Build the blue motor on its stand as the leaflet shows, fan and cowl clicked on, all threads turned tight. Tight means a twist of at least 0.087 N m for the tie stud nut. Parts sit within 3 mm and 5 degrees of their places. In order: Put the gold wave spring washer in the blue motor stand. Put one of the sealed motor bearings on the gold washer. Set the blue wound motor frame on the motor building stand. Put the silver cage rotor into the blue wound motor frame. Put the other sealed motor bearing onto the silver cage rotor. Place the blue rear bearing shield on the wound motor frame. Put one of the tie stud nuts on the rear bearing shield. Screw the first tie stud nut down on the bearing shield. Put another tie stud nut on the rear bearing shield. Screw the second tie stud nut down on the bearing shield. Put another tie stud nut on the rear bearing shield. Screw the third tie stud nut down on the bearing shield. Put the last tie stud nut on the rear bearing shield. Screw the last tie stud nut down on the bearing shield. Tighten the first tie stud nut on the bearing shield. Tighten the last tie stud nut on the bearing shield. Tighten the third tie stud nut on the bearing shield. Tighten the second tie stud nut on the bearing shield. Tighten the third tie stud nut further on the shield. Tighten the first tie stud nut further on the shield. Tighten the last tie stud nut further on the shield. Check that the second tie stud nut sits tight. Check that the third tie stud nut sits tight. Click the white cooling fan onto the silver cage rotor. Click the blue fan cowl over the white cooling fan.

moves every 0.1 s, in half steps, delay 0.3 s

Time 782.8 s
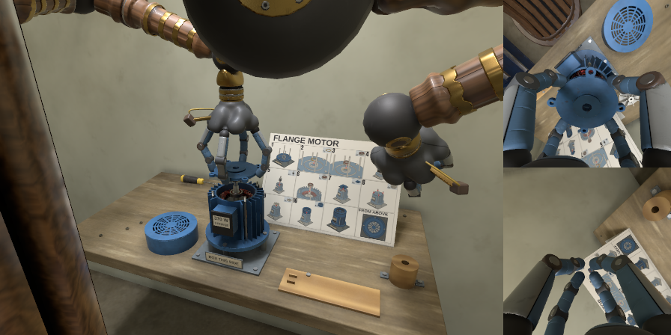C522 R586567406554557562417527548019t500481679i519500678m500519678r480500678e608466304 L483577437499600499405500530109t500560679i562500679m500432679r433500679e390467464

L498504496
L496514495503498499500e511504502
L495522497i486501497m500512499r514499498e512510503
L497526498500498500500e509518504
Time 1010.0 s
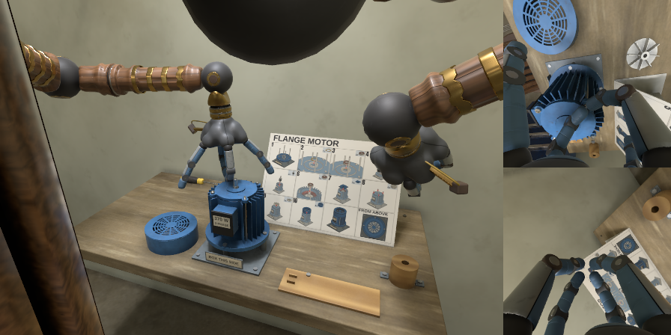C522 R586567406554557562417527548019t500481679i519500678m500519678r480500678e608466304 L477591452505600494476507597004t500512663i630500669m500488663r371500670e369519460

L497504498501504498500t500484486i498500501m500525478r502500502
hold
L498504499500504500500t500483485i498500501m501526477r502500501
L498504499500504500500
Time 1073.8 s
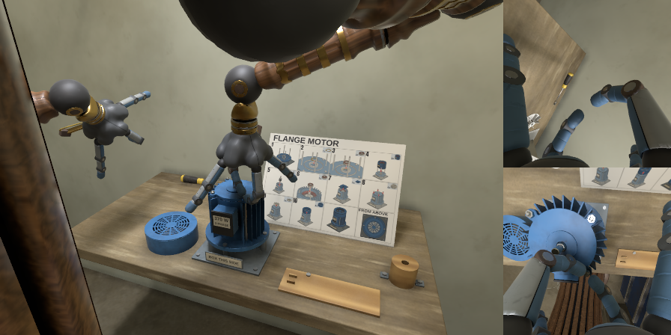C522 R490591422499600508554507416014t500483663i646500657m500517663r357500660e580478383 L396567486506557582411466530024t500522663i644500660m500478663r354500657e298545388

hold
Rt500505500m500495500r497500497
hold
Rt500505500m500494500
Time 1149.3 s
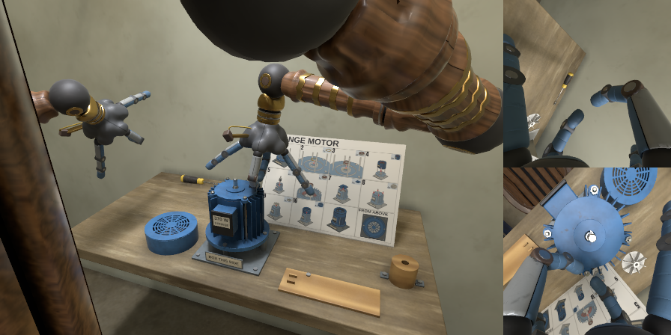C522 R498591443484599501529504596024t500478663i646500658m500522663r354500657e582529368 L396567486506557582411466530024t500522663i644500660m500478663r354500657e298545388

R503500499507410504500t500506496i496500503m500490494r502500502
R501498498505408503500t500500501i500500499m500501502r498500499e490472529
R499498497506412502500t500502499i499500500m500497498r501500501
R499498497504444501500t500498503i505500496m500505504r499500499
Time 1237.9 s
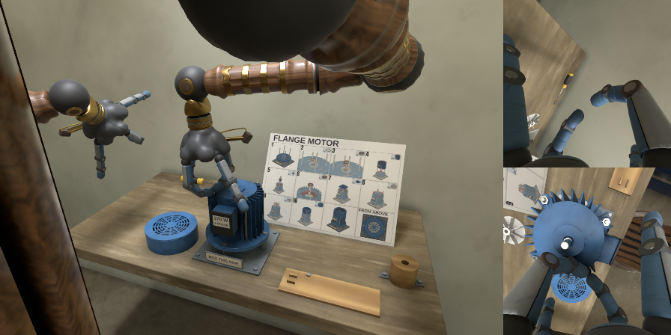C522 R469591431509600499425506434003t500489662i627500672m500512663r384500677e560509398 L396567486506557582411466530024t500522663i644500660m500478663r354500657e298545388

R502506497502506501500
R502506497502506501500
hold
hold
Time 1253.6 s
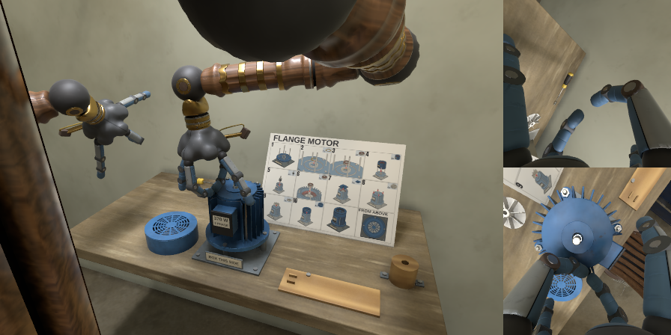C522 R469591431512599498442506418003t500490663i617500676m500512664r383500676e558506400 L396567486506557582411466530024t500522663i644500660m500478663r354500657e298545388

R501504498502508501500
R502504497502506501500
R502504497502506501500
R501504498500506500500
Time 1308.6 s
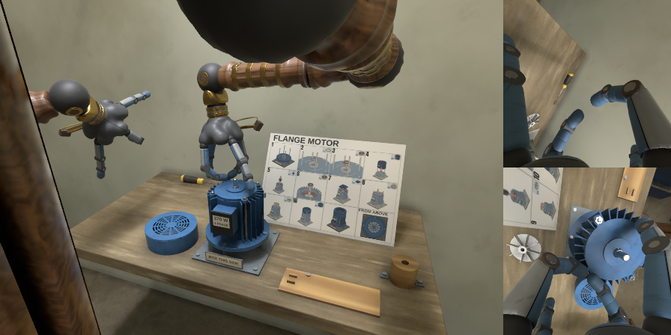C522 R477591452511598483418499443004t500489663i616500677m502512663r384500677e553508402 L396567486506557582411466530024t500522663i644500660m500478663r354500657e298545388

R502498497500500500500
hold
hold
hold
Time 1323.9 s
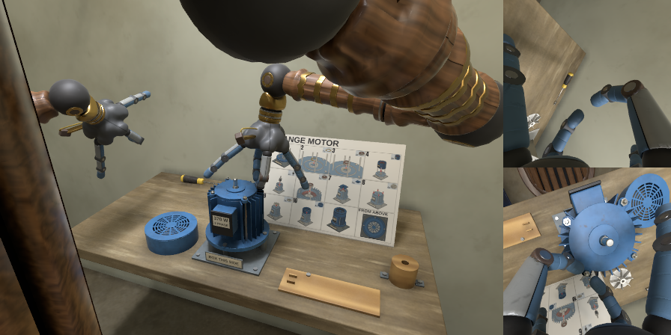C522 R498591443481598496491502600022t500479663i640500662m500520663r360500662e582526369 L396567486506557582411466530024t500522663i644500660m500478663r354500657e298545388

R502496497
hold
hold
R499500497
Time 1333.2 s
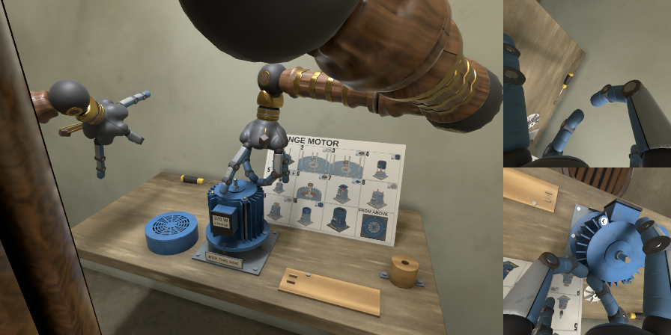C522 R499591443484598489436498577005t500488663i616500677m501512663r384500677e580522374 L396567486506557582411466530024t500522663i644500660m500478663r354500657e298545388

Rt500493500i521500487m499506500r483500490
Rt500497500i520500486r484500489
Ri513500490r485500489
Ri509500493
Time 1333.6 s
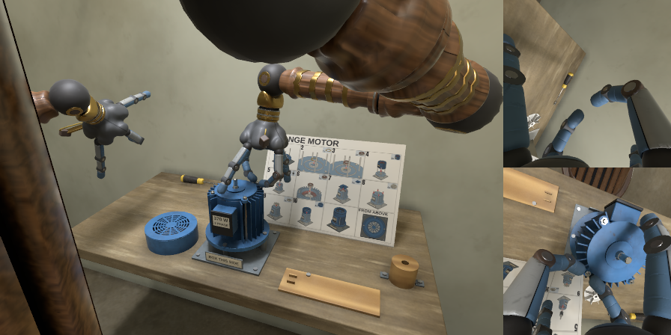C522 R499592443484598489436499577020t500481663i627500672m500520662r374500672e580522374 L396567486506557582411466530024t500522663i644500660m500478663r354500657e298545388

Rr492500494
R502496497
Ri501500499
R501496498
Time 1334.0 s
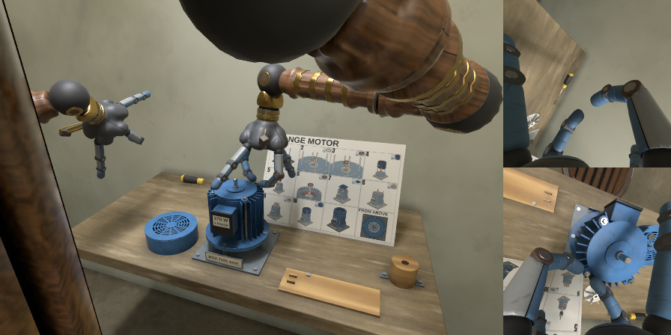C522 R499592443484598489436499577023t500479663i644500659m500521663r357500660e580522374 L396567486506557582411466530024t500522663i644500660m500478663r354500657e298545388

hold
hold
R501498496i502500498
hold
hold
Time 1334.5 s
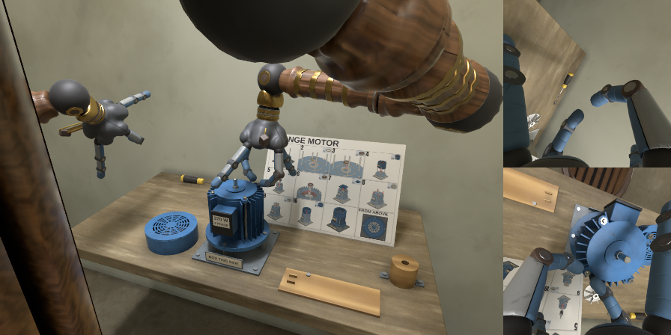C522 R499591443484598489436499577023t500479663i644500659m500521663r354500658e580522374 L396567486506557582411466530024t500522663i644500660m500478663r354500657e298545388

hold
R501500498t500504500i502500498m500497500
R501502498t500505500m500495500
R501502498t500505500
Rt500505500m500495500
R501498498502498501500t500505500m500495500
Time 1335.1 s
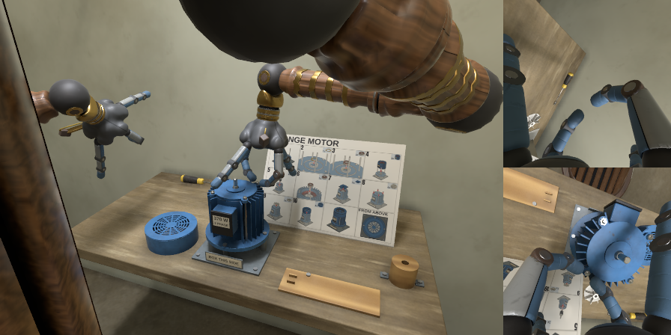C522 R499591443484598489436499577021t500480663i644500660m500521663r354500658e580522374 L396567486506557582411466530024t500522663i644500660m500478663r354500657e298545388

Rt500505500m500495500
R499498497500502500500t500500499m500495500
R499500497500504500500t500502498m500499499
Rt500504497i502500498m500496497r501500501
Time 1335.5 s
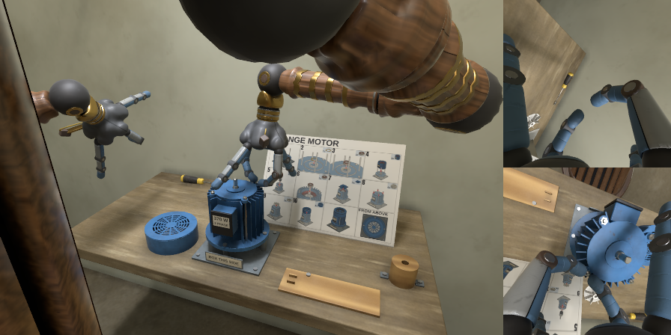C522 R499591443484598489436498576010t500486664i643500660m500515663r354500658e580522374 L396567486506557582411466530024t500522663i644500660m500478663r354500657e298545388

Rt500506496i498500501m501496496r504500504
Ri497500503r506500505
Ri497500502r506500505
Ri499500500r505500504
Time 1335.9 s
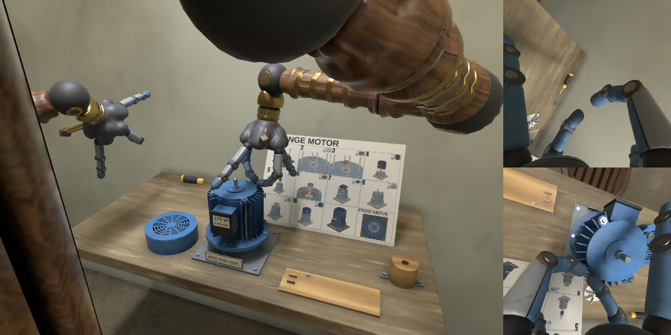C522 R499591443484598489437498577007t500486664i643500660m500512663r354500658e580523374 L396567486506557582411466530024t500522663i644500660m500478663r354500657e298545388

Ri499500501r505500504
Ri494500504r505500503
Ri494500504
Rt500505497i498500501m500496497r502500501
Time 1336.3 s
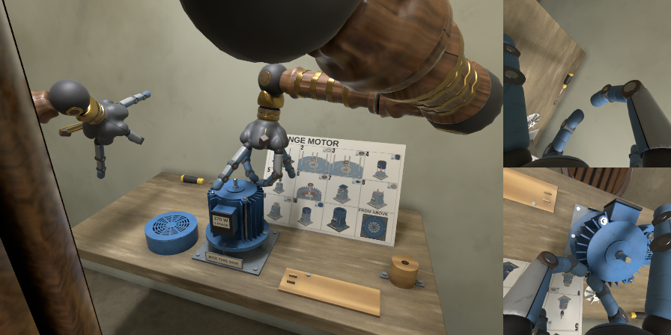C522 R499591443484598489437498577007t500486664i638500664m500513662r361500663e580523374 L396567486506557582411466530024t500522663i644500660m500478663r354500657e298545388

Rt500502499i503500498m500498499r499500500
Rt500499500i504500497m500501500r498500499
Ri503500498
Rt500498500m500502500
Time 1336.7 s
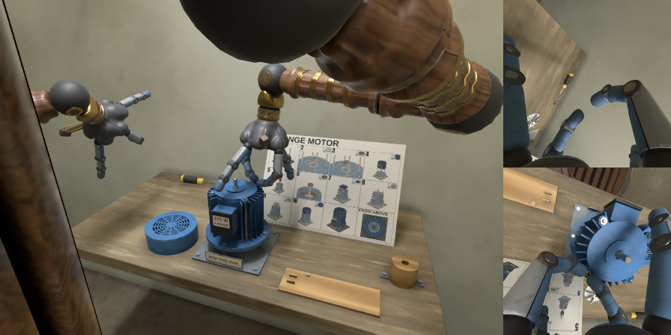C522 R499591443484598489437498577007t500486664i633500668m500513662r366500667e580523374 L396567486506557582411466530024t500522663i644500660m500478663r354500657e298545388

R501498498t500497500m500503500
R501498498t500496500m500505500
Rt500495499i504500497m500506500r495500496
Ri506500495r493500494
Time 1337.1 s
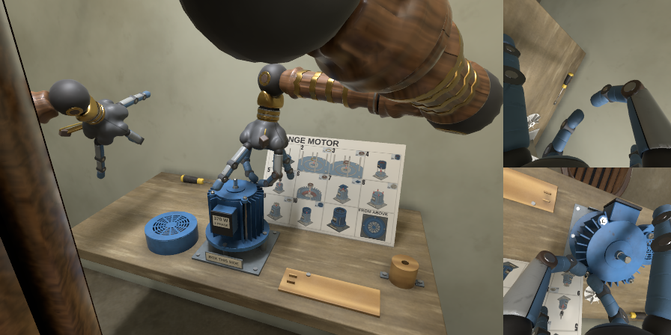C522 R498592443484598489437498577010t500485664i637500665m500514662r364500666e580523374 L396567486506557582411466530024t500522663i644500660m500478663r354500657e298545388

Ri507500495r492500494
Ri505500496r494500495
hold
Ri501500499
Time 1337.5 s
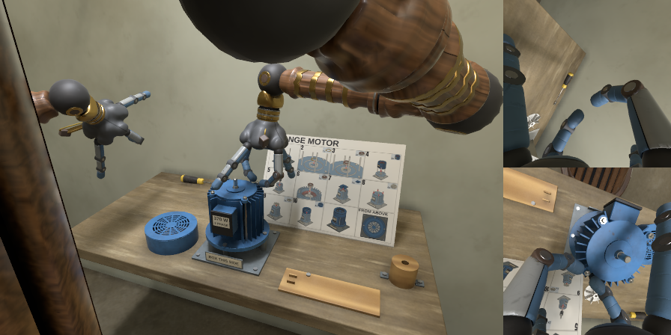C522 R498591444484598489437498577021t500479663i641500661m500520662r359500662e580523374 L396567486506557582411466530024t500522663i644500660m500478663r354500657e298545388

Rr499500499
hold
R502496497
hold
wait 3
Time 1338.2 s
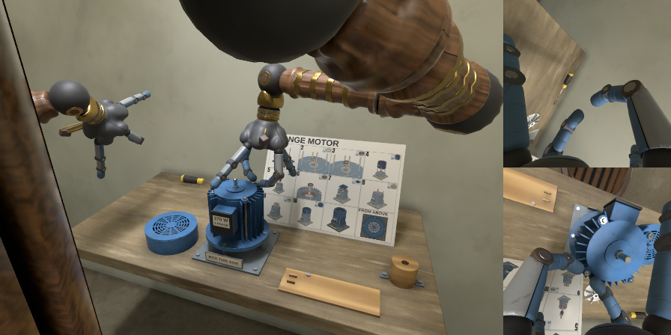C522 R499591443484598489437498577022t500479663i646500658m500520662r354500658e580523374 L396567486506557582411466530024t500522663i644500660m500478663r354500657e298545388

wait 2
Rt500504500m500497501
Rt500502499i499500501m500498499r501500501
Rt500502500i500500499m500499500r499500500
Rt500501499i499500500m500498499r501500500
Rt500504498i497500503m500495497r504500503
Rt500501500i501500499m500499500r501500500
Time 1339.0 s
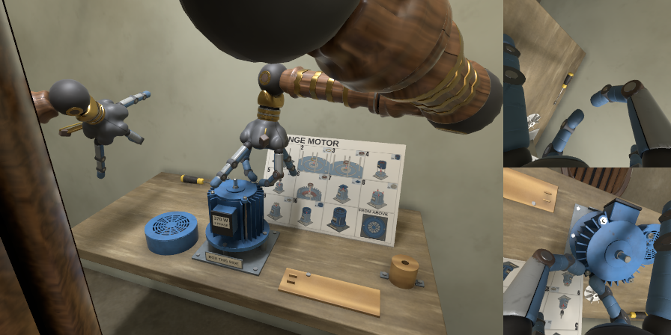C522 R499591443484598489437498577017t500482662i646500658m500518662r354500658e580523374 L396567486506557582411466530024t500522663i644500660m500478663r354500657e298545388

Rt500502499i498500502m500497498r498500498
Rt500499501i501500499m500502502r491500492
Rt500501501m500500502r493500494
R499500497500498500500t500503501m500498502
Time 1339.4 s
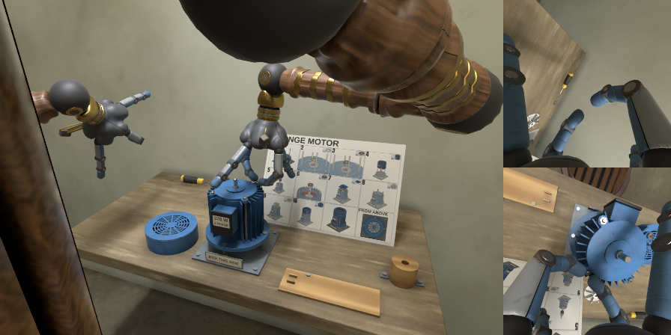C522 R499591443484598489437498577012t500484662i644500660m500516661r361500664e580523374 L396567486506557582411466530024t500522663i644500660m500478663r354500657e298545388

R499500497500496500500t500504501m500496501
R499500497t500505500m500495500
Rt500505500m500495500
Rt500500499m500495500
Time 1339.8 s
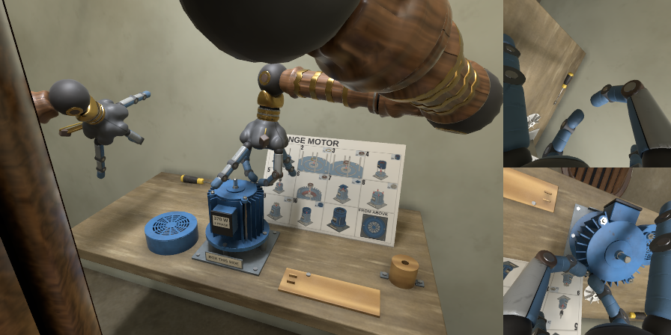C522 R498591443484598489436498577010t500486663i644500660m500515663r355500658e580523374 L396567486506557582411466530024t500522663i644500660m500478663r354500657e298545388

Rt500501499m500497498
R499502497500502500500t500503497i499500501m500494495r502500502
R501502496500504500500i497500503m500495495r505500504
Ri496500504m500496496r506500505
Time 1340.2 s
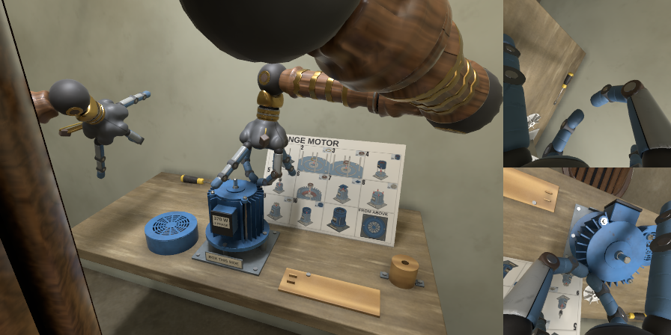C522 R498591443484598489435498576004t500488663i644500659m500511664r354500658e580522374 L396567486506557582411466530024t500522663i644500660m500478663r354500657e298545388

Ri495500504m500495496r506500505
Rt500504497i494500504m500494495r508500506
Rt500505497i495500504m500493495r508500506
Rm500492494
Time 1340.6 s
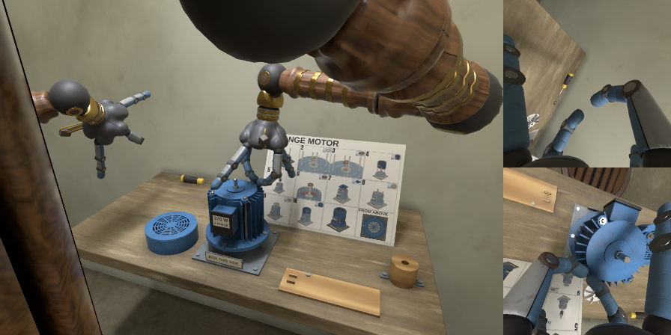C522 R498591443484598489437498577004t500488662i641500662m500511663r360500662e580523374 L396567486506557582411466530024t500522663i644500660m500478663r354500657e298545388

Rt500506496i503500497m500491493
R499500497500502500500i505500496m500490493r500500499
Rm500489492r498500499
R499500497500502500500t500507495m500489491r499500499
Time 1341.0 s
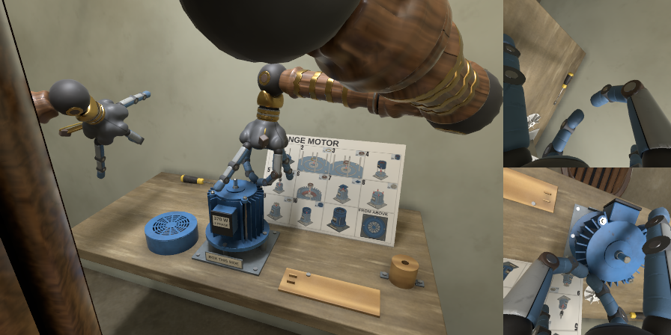C522 R498591443484598489437498577004t500489662i633500668m500512663r367500668e580523374 L396567486506557582411466530024t500522663i644500660m500478663r354500657e298545388

R499500497500504500500i505500496m500488491
Rt500508494m500487490r498500499
Rm500486489r500500499
R499500497500502500500
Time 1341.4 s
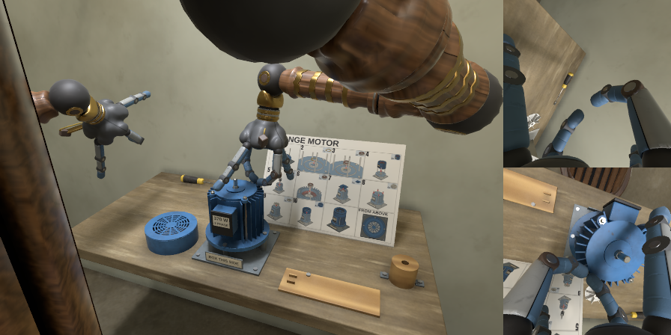C522 R498591443484598489438499578004t500489662i634500667m500511663r367500668e580523374 L396567486506557582411466530024t500522663i644500660m500478663r354500657e298545388

R499500497500504500500t500509493m500485488
Rt500510492i503500497m500484487r501500501
hold
R499500497500502500500t500511492i503500498m500483486r502500502
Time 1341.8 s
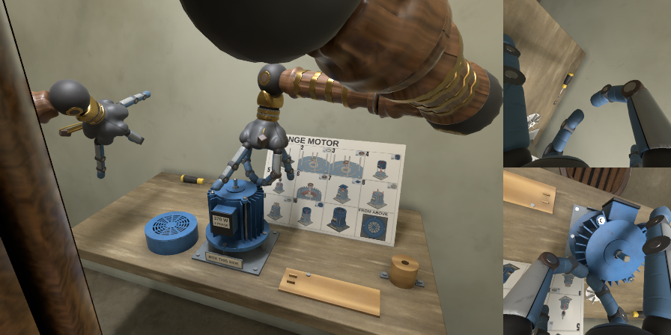C522 R498591443484598489439499579004t500489662i635500667m500511663r368500668e580523374 L396567486506557582411466530024t500522663i644500660m500478663r354500657e298545388

R499502497499504502500
Rt500512491i504500497m500481485r502500501
R499502497500502500500t500512490m499481483r502500501
R499502497500504500500
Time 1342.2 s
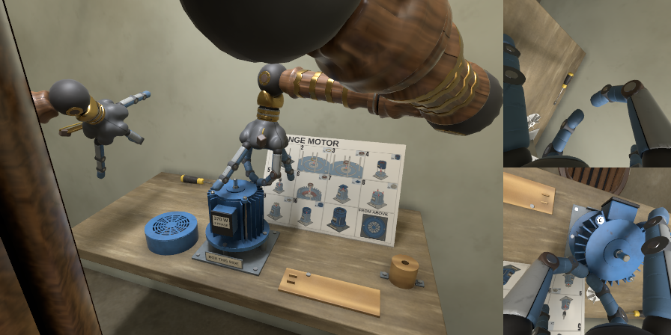C522 R498591443484598489440499580003t500489663i634500668m500511663r369500669e580523374 L396567486506557582411466530024t500522663i644500660m500478663r354500657e298545388

Rt500513489i501500499m500479482r502500501
hold
R499502497500502500500t500514489i501500499m500478481r502500501
hold
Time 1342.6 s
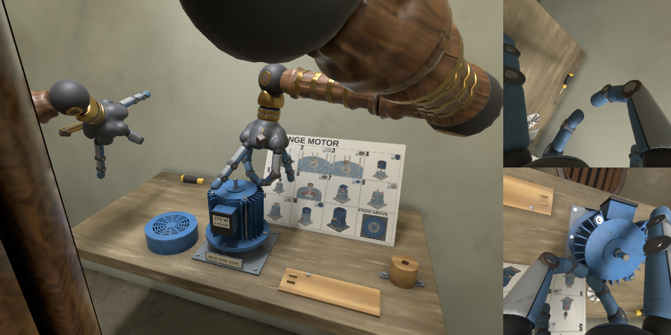C522 R498591443483598489442499582003t500489662i635500667m500512663r371500670e580523374 L396567486506557582411466530024t500522663i644500660m500478663r354500657e298545388

R499502497500504500500t500515487i502500498m500477479r502500501
hold
Rt500516487i503500498m499476478r502500501
R499502497502502501500t500516486m499475477r502500501
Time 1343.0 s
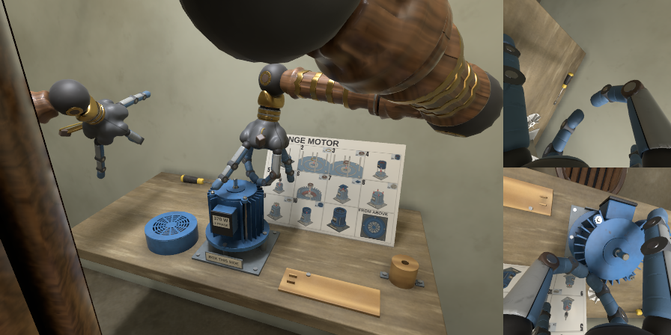C522 R498591443483598489443499582003t500489663i632500669m500511663r373500671e580524373 L396567486506557582411466530024t500522663i644500660m500478663r354500657e298545388

R499502497500504500500
R499502497500504500500t500517485i502500499m500474475r502500501
hold
R499502497500502500500t500518484i499500500m500473474r502500502
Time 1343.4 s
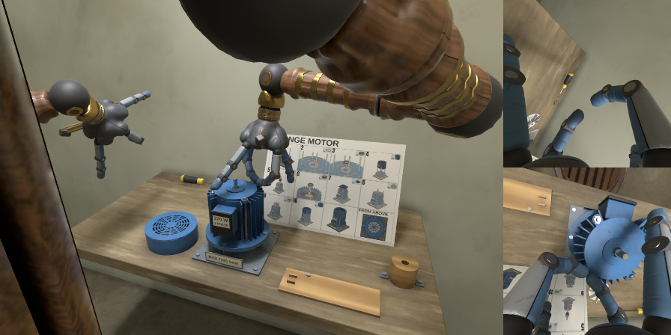C522 R498591443482598490445499583003t500489662i633500669m500512663r375500672e581524373 L396567486506557582411466530024t500522663i644500660m500478663r354500657e298545388

Ri499500501m500472473r502500502
Rt500519483i497500502m500472472
Ri495500503m500471471r503500501
Ri497500502
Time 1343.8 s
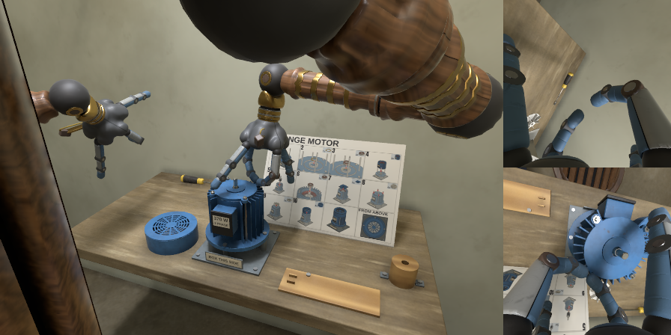C522 R498591443483598490446499584003t500489662i632500668m500512663r376500673e581524373 L396567486506557582411466530024t500522663i644500660m500478663r354500657e298545388

Rt500520482i497500502m500470470r502500501
R499502497500504500500i497500502m500469469
R499502497500508500500
R499502497500510500500t500521480i499500501m500468467r502500501
R499502497500510500500
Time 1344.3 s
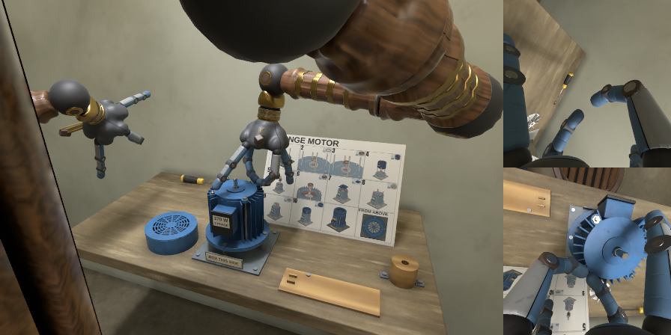C522 R498591443483598490446499584003t500489662i629500671m500512663r380500675e580524373 L396567486506557582411466530024t500522663i644500660m500478663r354500657e298545388

R499502497499508502500t500522480m499467466r503500501
R499502497499508502500t500522479i502500498m499467465
R499502497500510500500e500500500
R499502497500510500500e500500500
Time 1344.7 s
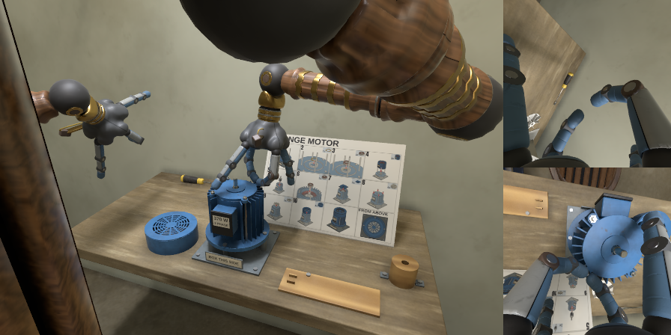C522 R498591443482598491451499587003t500489662i627500672m500512663r381500676e581525372 L396567486506557582411466530024t500522663i644500660m500478663r354500657e298545388

R499502497500510500500e500502500
R499502497500510500500i505500497m500467464r501500501
R499502497498510499500
R499502497498508499500
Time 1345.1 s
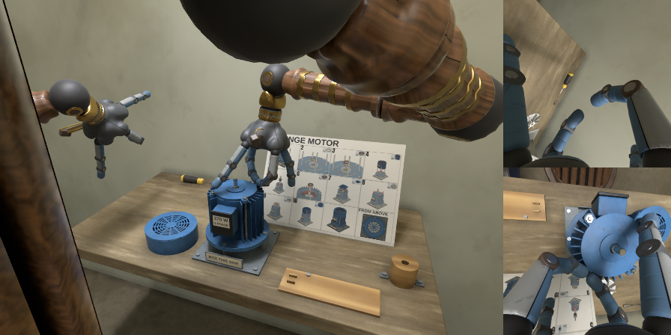C522 R498591443481598492457500590003t500489663i624500674m500512663r383500676e581525372 L396567486506557582411466530024t500522663i644500660m500478663r354500657e298545388

R499502497500508500500
R499502497500510500500
R499502497500510500500
R499502497500510500500
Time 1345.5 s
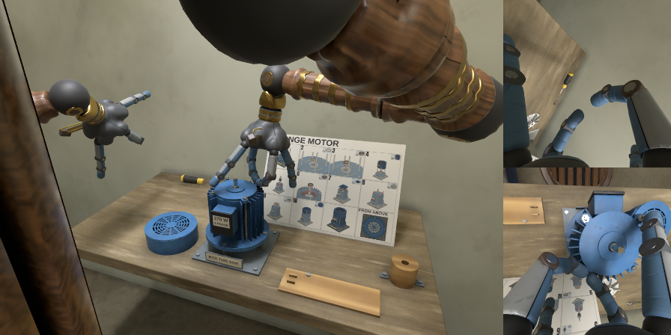C522 R498591443481598492462501593003t500489663i628500672m500512663r384500677e581525371 L396567486506557582411466530024t500522663i644500660m500478663r354500657e298545388

R499502497500510500500
R499502497500510500500
R499502497500508500500
R499502497500508500500
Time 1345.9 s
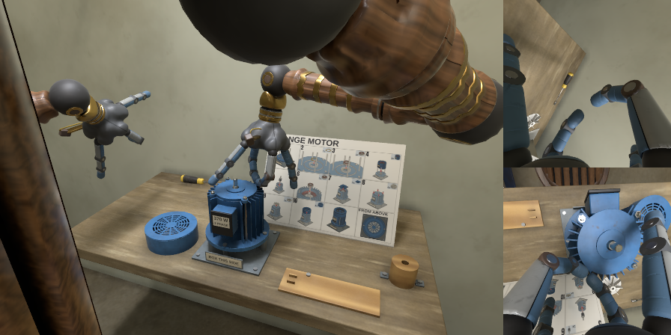C522 R498591443481598493469501595003t500489663i628500671m500512663r384500677e581526371 L396567486506557582411466530024t500522663i644500660m500478663r354500657e298545388

R499502497500510500500
R499502497497510501500
R499502497497510501500
R499502497500510500500
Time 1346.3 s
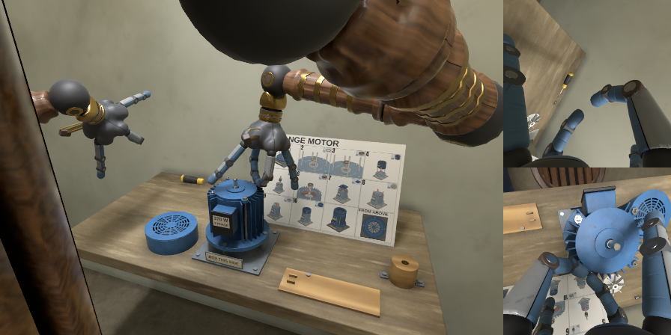C522 R498591443481598494474501597003t500489663i628500671m500512663r384500677e582527370 L396567486506557582411466530024t500522663i644500660m500478663r354500657e298545388

R499502497500510500500
R499502497500510500500
R499502497500510500500
R499502497500510500500
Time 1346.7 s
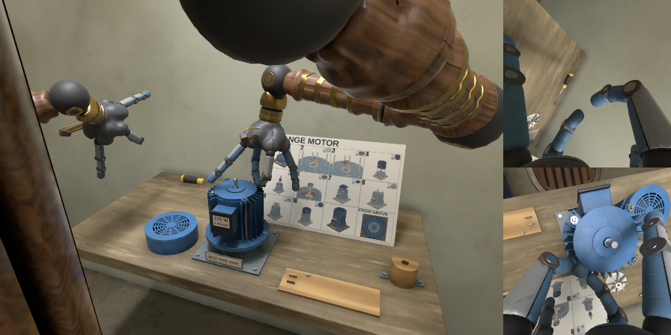C522 R498591443481598495481502598003t500489663i629500671m500512663r384500677e582528369 L396567486506557582411466530024t500522663i644500660m500478663r354500657e298545388

R499502497500508500500
R499502497498508499500
hold
R499502497500504500500
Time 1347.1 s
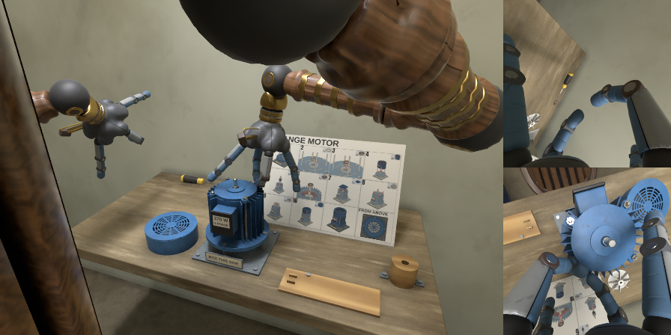C522 R498591443480598496487502599003t500489663i629500671m500512663r384500677e582528369 L396567486506557582411466530024t500522663i644500660m500478663r354500657e298545388

hold
hold
R501498498500500500500
hold
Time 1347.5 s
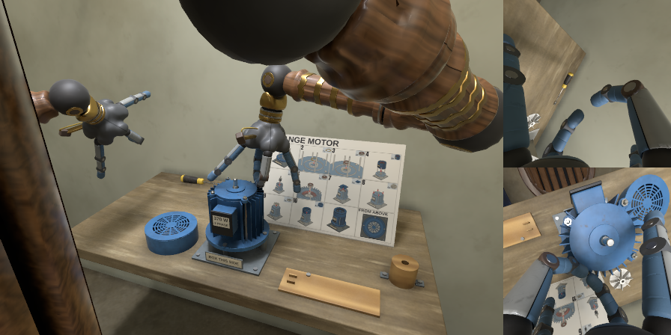C522 R498591443481598496491502600003t500489663i629500671m500512663r384500677e582529369 L396567486506557582411466530024t500522663i644500660m500478663r354500657e298545388

hold
hold
R501498498500500500500
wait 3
Rt500517485m499475476
R499500497t500505496m500492494
R499502497500502500500t500499500m500501500
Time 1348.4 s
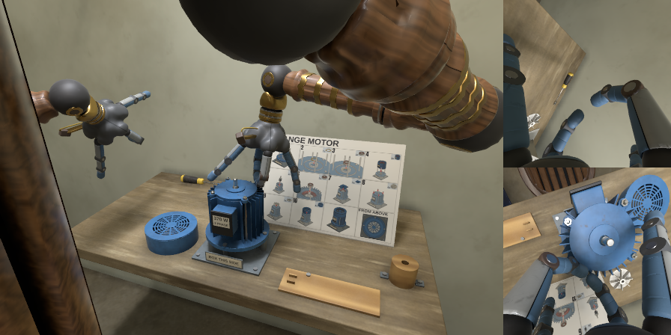C522 R498591443481598496491502600003t500489663i629500671m500511663r384500677e582528369 L396567486506557582411466530024t500522663i644500660m500478663r354500657e298545388

Rt500498500
Rt500497500m500503500
Rt500497500m500504500
Rt500494500i504500497m500508500r493500496
Rt500492500i508500495m500508500r483500491
Ri506500496r477500486
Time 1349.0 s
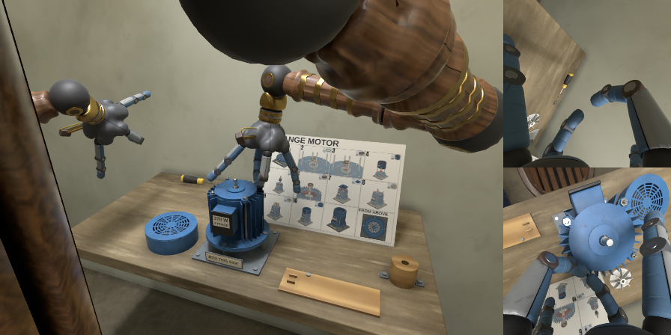C522 R498592443481598496491503600006t500487663i629500671m500512662r384500677e581529369 L396567486506557582411466530024t500522663i644500660m500478663r354500657e298545388

Rt500498501i512500491m500502501
Ri512500490r488500491
R502498497t500501500i508500494r492500493
R502496497i505500495r494500495
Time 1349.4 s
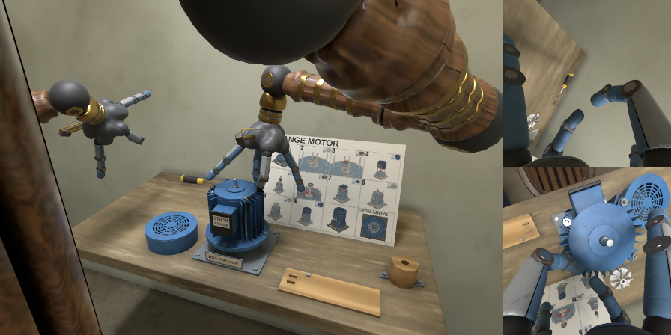C522 R498592443481598496491503600022t500479662i633500668m500520662r369500669e581529369 L396567486506557582411466530024t500522663i644500660m500478663r354500657e298545388

hold
Ri503500497r496500496
R499496497r498500498
Ri505500496r498500498
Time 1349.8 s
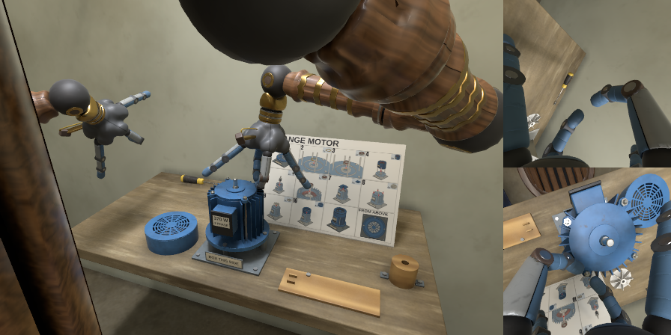C522 R498591443481598496491503600022t500479663i644500660m500521663r358500661e582529369 L396567486506557582411466530024t500522663i644500660m500478663r354500657e298545388

Ri505500496
Ri503500497
Ri501500499
Ri502500498
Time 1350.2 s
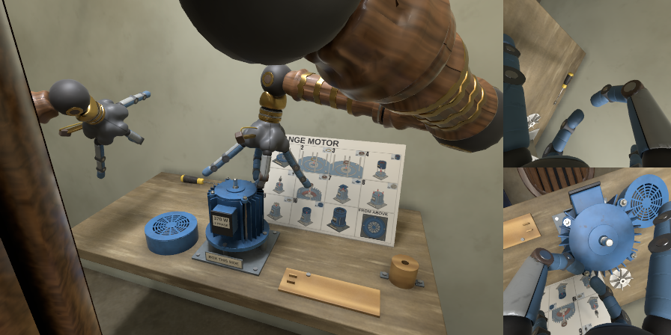C522 R498591443481598496491503600022t500480663i643500660m500521663r357500660e581529369 L396567486506557582411466530024t500522663i644500660m500478663r354500657e298545388

hold
hold
R501498498503462502500t500503500i502500498m500497500r498500498
R501498498505424503500t500504498i501500499m500494496r499500499
R501498498506410502500t500502500i502500498m500498500r498500498e492468531
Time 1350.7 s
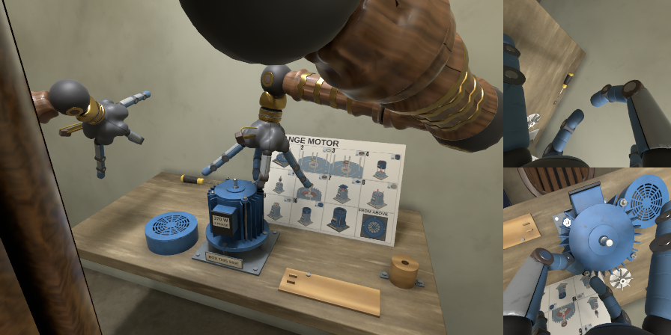C522 R498591443481598496491503600022t500480663i644500659m500521663r356500659e581529369 L396567486506557582411466530024t500522663i644500660m500478663r354500657e298545388

R500500500507408500500t500503498i501500499m500494497r498500498
R500498500510408499500t500507495i498500502m500489492r502500501
R498498496510416499500t500501500i502500498m500498499r497500497e491474525
R501498496506448499500t500497503i504500496m500505504
